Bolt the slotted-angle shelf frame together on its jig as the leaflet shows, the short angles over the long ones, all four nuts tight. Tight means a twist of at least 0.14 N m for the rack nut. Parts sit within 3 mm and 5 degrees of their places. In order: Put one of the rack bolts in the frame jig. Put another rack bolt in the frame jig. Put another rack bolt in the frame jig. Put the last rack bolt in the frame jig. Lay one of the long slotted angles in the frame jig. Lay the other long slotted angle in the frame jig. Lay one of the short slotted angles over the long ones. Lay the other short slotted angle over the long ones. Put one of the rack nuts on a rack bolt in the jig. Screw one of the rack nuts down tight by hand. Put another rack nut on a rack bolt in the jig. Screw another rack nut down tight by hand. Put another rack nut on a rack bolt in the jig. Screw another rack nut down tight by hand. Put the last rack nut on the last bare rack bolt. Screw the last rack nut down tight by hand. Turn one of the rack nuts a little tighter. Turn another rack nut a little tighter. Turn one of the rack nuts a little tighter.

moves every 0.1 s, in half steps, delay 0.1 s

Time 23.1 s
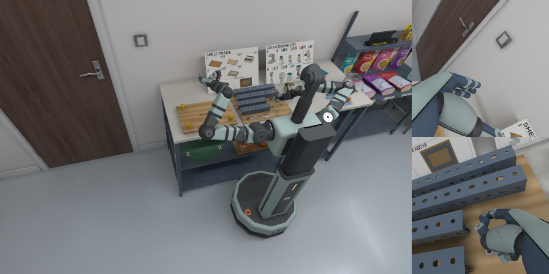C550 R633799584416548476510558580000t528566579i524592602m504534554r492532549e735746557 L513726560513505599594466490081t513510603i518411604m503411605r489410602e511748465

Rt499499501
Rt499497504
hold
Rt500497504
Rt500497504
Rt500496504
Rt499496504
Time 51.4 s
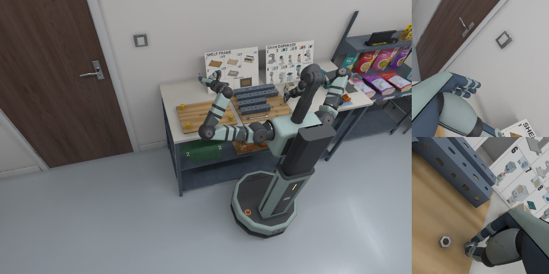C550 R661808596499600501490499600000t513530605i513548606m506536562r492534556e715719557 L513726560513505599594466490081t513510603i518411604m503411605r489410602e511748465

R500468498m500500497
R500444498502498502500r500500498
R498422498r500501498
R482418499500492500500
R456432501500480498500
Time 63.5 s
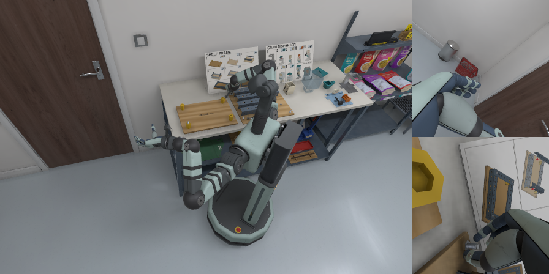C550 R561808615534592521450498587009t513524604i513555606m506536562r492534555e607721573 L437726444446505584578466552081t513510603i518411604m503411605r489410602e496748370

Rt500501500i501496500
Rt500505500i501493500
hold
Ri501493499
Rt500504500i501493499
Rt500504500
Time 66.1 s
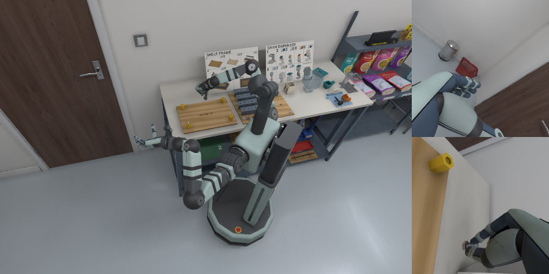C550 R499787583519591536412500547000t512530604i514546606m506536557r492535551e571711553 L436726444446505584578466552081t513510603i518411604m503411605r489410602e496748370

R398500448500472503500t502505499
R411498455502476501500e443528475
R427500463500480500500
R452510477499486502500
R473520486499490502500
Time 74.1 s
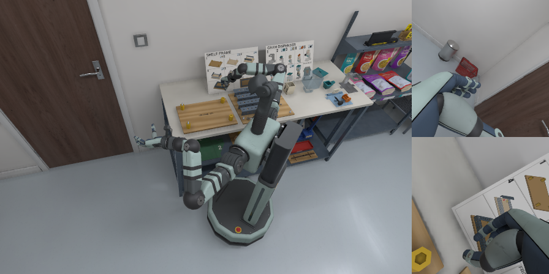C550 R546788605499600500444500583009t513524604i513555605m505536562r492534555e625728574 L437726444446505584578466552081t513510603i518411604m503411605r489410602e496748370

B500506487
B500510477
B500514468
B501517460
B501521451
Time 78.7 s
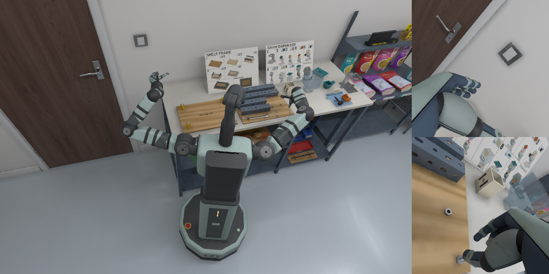C550 R662797573499600500542500591009t513524604i513555605m505536562r492534555e642732484 L444726555545505589585466459081t513510603i518411604m503411605r489410602e410748467

hold
hold
R497498499
R497498497
hold
hold
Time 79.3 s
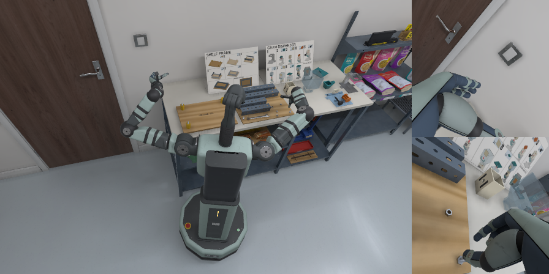C550 R662797573500600500542500591009t513524604i513555605m505536562r492534555e642732484 L444726555545505589585466459081t513510603i518411604m503411605r489410602e410748467

hold
R510512494502498499500
R521526487
R525536486502500499500
R522538489
R512538493502500499500
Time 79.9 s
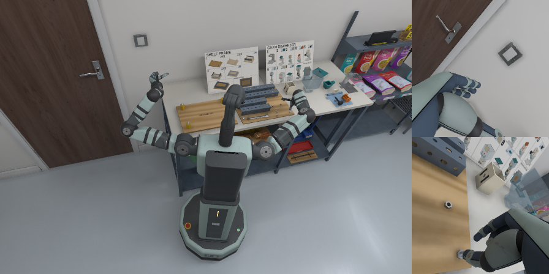C550 R665802572500600501541499591009t513524604i513555605m505536562r492534555e644734482 L444726555545505589585466459081t513510603i518411604m503411605r489410602e410748467

R504534494
R501518497
hold
R499498498
hold
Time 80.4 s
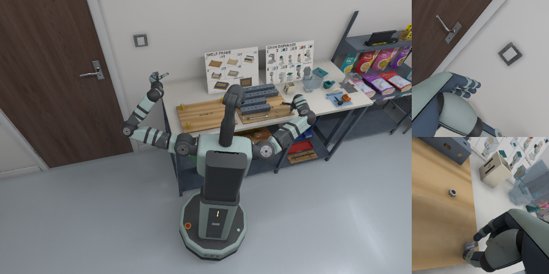C550 R667809571500600502541498591009t513524604i513555605m505536562r492534555e646737482 L444726555545505589585466459081t513510603i518411604m503411605r489410602e410748467

hold
hold
R500498500
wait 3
Rt500503500i500497500
Rt499504500i500496500
R499498498t499504500i500495500
Rt500504500i501495500
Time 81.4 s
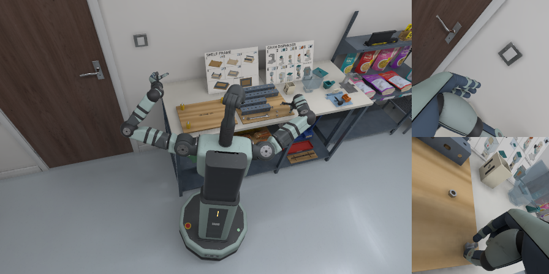C550 R667808571500600502541498591005t513526604i513552605m505536562r492534555e646737482 L444726555545505589585466459081t513510603i518411604m503411605r489410602e410748467

Rt500504500i500495500
Rt500504500i500495500
Rt500504500i500495500
Rt500501499i500498499
Rt501504498i501495498m500500499r500500498
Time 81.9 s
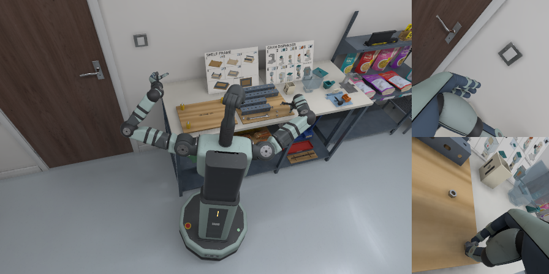C550 R667808571500600502541498591000t512530605i513547606m505536562r492534555e646737482 L444726555545505589585466459081t513510603i518411604m503411605r489410602e410748467

Ri501496498m501500498
R499486498t501507499i501495499m501500497r500500497
R499464498
R497436497t500506499m500500498r500500498e495480493
R494414496500498500500
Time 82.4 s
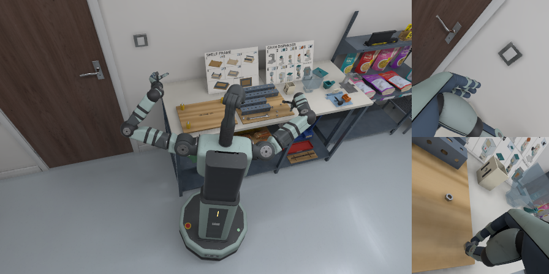C550 R667804571500600502541498591000t513531605i514547606m506536559r492534552e645736482 L444726555545505589585466459081t513510603i518411604m503411605r489410602e410748467

R476416492500492500500
R443434486500486500500
R415460480500478500500
R395482475500472500500
R386496472498470501500
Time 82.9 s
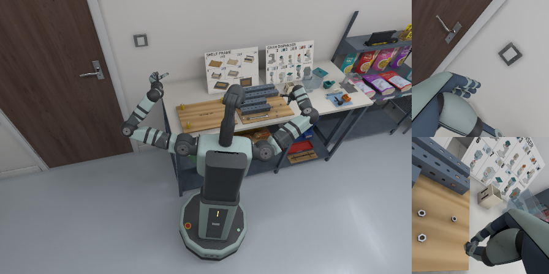C550 R653787568500600502529498596000t512531605i514547606m505536558r492534552e644728476 L444726555545505589585466459081t513510603i518411604m503411605r489410602e410748467

R384498473498470501500
R384498473498468501500
R384498473501468502500e495492498
R384498473501470502500e491492506
R384498473498470501500e485488512
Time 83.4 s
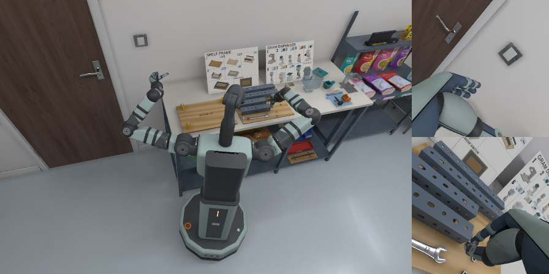C550 R618787560500600502498498600000t512531605i514547606m505536558r492534552e643723472 L444726555545505589585466459081t513510603i518411604m503411605r489410602e410748467

R384498473498468501500
R384500473498468501500
R381498471500468500500
R384498473500470500500t502504499i501494498m500501499r500501499
R384498473501468502500
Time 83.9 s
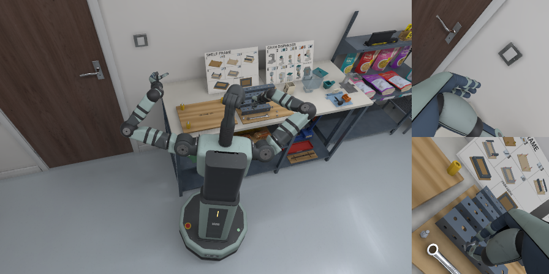C550 R589787554500600501472499596000t512531605i514547606m505536558r492534552e638719476 L444726555545505589585466459081t513510603i518411604m503411605r489410602e410748467

R384500473499468503500
R390500472498470501500
R405498477500474500500e455490533
R426504482500480500500e467498530
R454518488500488500500
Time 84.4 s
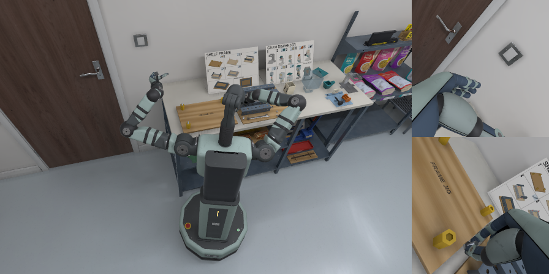C550 R561787548500600500448500585000t514531605i514547606m505537557r492535551e625714485 L443726555545505589585466459081t513510603i518411604m503411605r489410602e410748467

R477520492501494502500
hold
hold
hold
hold
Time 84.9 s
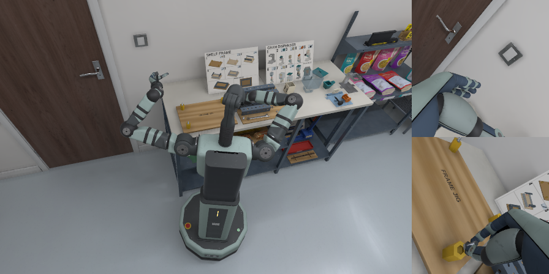C550 R556790547500600500444500583000t514531605i514547606m505537557r492535551e622714488 L444726555545505589585466459081t513510603i518411604m503411605r489410602e410748467

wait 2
R504500499
Rt500505498
hold
R502498499
hold
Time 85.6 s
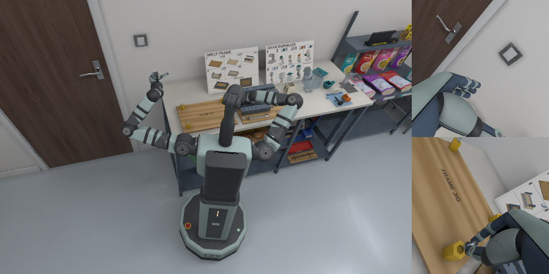C550 R556790547500600501444499583000t513530605i514547606m505537557r492535551e623715488 L443726555545505589585466459081t513510603i518411604m503411605r489410602e410748467

R502502499
R503514501500502500500
R501526504500506500500
R501530504
R503528501500502500500
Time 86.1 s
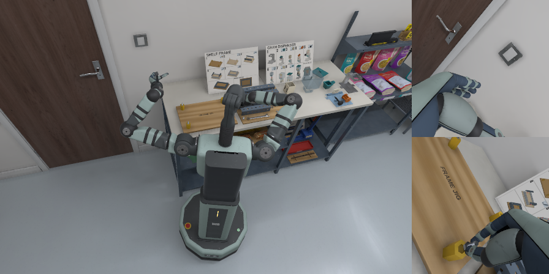C550 R556793548500600500446500584000t513530604i514546606m505537557r492535551e622715490 L444726555545505589585466459081t513510603i518411604m503411605r489410602e410748467

hold
R501504497
hold
hold
Rt500504499i500496498
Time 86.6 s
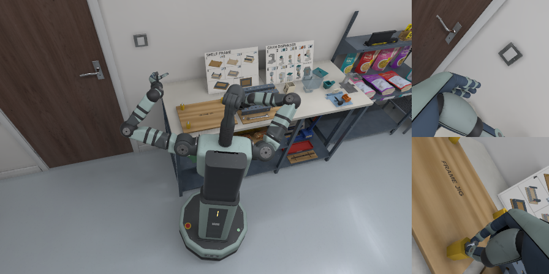C550 R556797548500600500447500585000t513530604i514546606m505537557r492535551e621717492 L444726555545505589585466459081t513510603i518411604m503411605r489410602e410748467

Rt500501500i500499500
Rt500499500i500501500
hold
Rt500499500i500501500
Rt500499500i500501500
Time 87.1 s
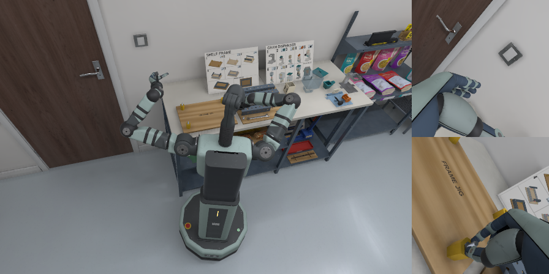C550 R556797548500600500447500585001t513529605i514548606m505537557r492535551e621717492 L443726555545505589585466459081t513510603i518411604m503411605r489410602e410748467

Rt500497500i500503500
Rt500494500i499507500m500500501r500500501
Rm500499503r500499503
Rt500497500r500499504
Rm500499503
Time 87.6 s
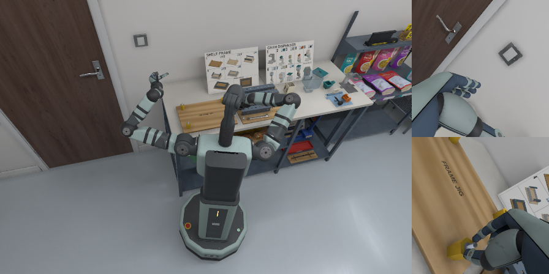C550 R556797548500600500447500585008t513524605i513553606m506537558r492535552e621717492 L443726555545505589585466459081t513510603i518411604m503411605r489410602e410748467

Ri500500499m500500502r500500502
hold
hold
Rm500500501
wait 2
R501478497500502500500
R504458499500504500500
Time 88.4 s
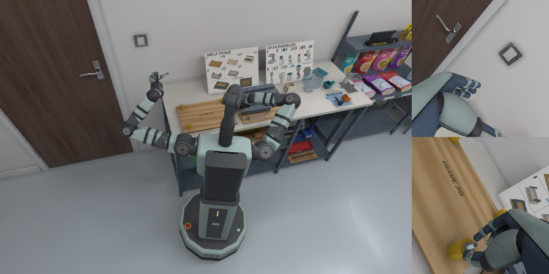C550 R556797548500600500447500585010t513523605i513554605m506536562r492534555e621717492 L443726555545505589585466459081t513510603i518411604m503411605r489410602e410748467

R511454500500514500500
R517462500500528500500
R522478502500540500500
R527492504500550500500
R532500505499554498500
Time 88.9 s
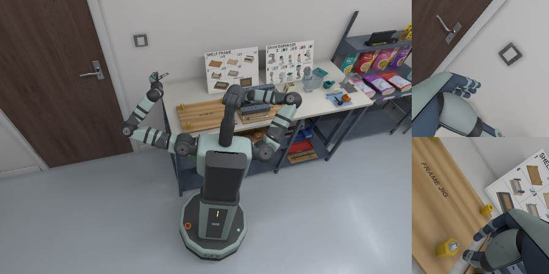C550 R559788549500600500464500593010t513523605i513554605m506536563r492534555e619711487 L444726555545505589585466459081t513510603i518411604m503411605r489410602e410748467

R532500505499556498500
R531498503502556499500
R531498503502556499500e461490509
R533498502500556500500
R532500505500556500500
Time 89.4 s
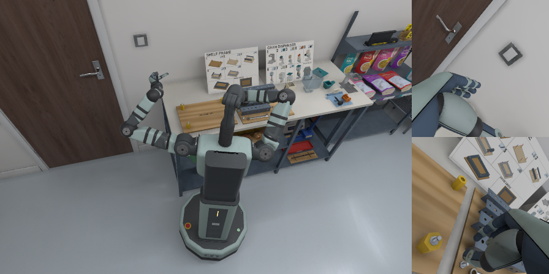C550 R568788550500600500519500598010t513523605i513554605m506536563r492534555e607706488 L443726555545505589585466459081t513510603i518411604m503411605r489410602e410748467

R532500505500558500500
R531500503499556498500
R531498503499556498500
R529500504500554500500e450500509
R527514502500546500500e453504512
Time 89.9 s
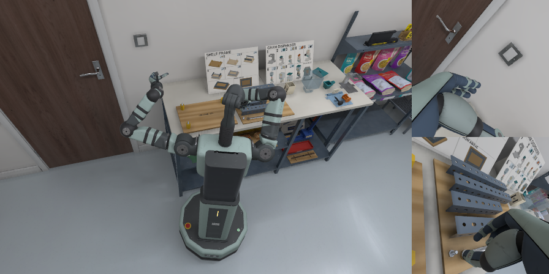C550 R575788552500600500562500578010t513523605i513554605m506536563r492534555e598706491 L443726555545505589585466459081t513510603i518411604m503411605r489410602e410748467

R522526500502536499500e460512518
R514540499500522500500e467514519
R506542500500510500500
R504526499
hold
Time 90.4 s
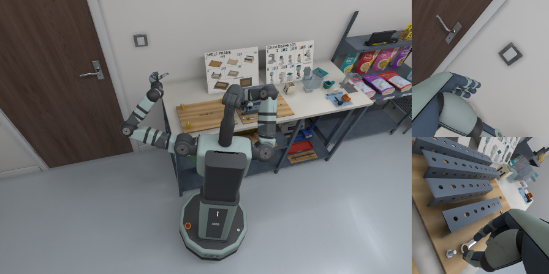C550 R580795553500600500582500557010t513523605i513554605m506536563r492534555e589708495 L443726555545505589585466459081t513510603i518411604m503411605r489410602e410748467

R501500497
hold
hold
hold
R501514497
R500528496502500499500
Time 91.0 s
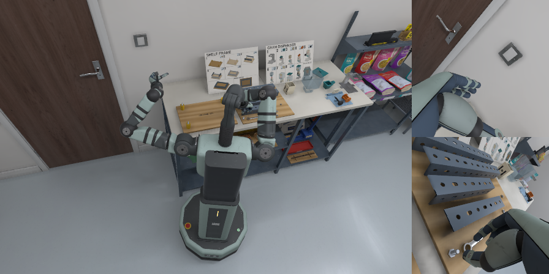C550 R580797553500600500582500557010t513523605i513554605m506536563r492534555e588709495 L443726555545505589585466459081t513510603i518411604m503411605r489410602e410748467

R502538495504500499500
R502540495
R500538496
R501530497
R501518497
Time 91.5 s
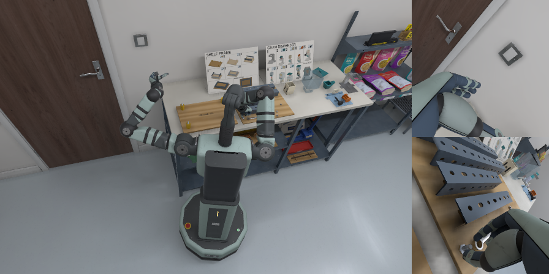C550 R579806552501600502582499558010t513523605i513554605m506536563r492534555e587713500 L443726555545505589585466459081t513510603i518411604m503411605r489410602e410748467

hold
hold
hold
Rt500504500i500498500
Rt500506500i500497501
hold
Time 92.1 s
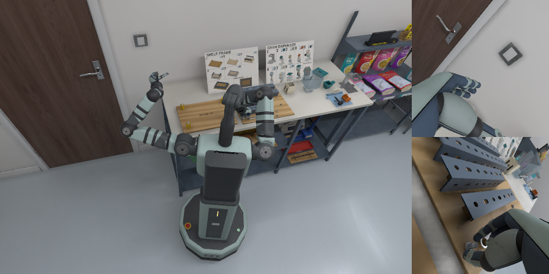C550 R579809552501600502582499558006t513526605i513553605m506536563r492534555e587714501 L443726555545505589585466459081t513510603i518411604m503411605r489410602e410748467

Rt500505500i500495500
Rt500505500i501493500
Rt500505500i501493500
Rt500505500i501493500
Rt500504499i501495498m500500499
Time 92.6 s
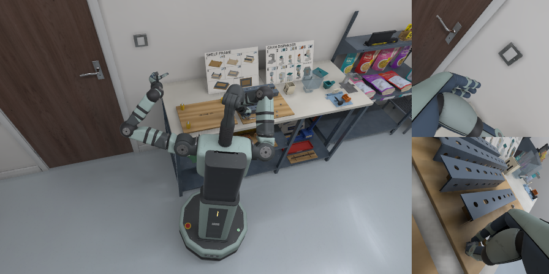C550 R579808552501600502582499558000t513531605i514548607m506536563r492534555e587714501 L443726555545505589585466459081t513510603i518411604m503411605r489410602e410748467

Rt501505498i501494498m500500498r500500498
Rm500500497
R502490499i500495498m500500497r500500498
R502470499r500500498
R503444497500498500500
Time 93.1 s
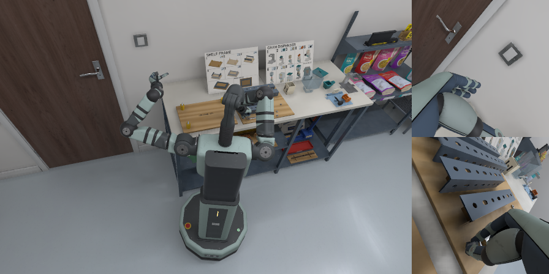C550 R579807552501600501582499558000t513531605i513547606m506536559r492534553e587714501 L443726555545505589585466459081t513510603i518411604m503411605r489410602e410748467

R503422497m500500498r500501498
R511420496500490500500
R528430493500476500500
R546452492500464500500
R557478493498454501500
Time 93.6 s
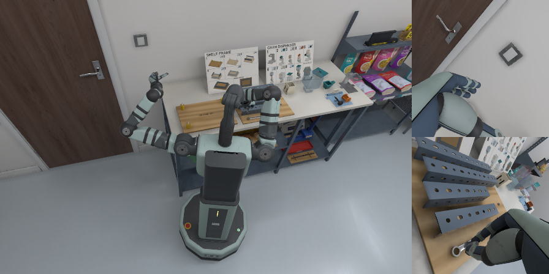C550 R583789551501600502574498568000t513531605i513547606m506537557r492535551e592704490 L443726555545505589584466459081t513510603i518411604m503411605r489410602e410748467

R563494490498448501500
R564498488498446501500e615514453
R562500488500444500500
R562500488500444500500
R562500488500446500500
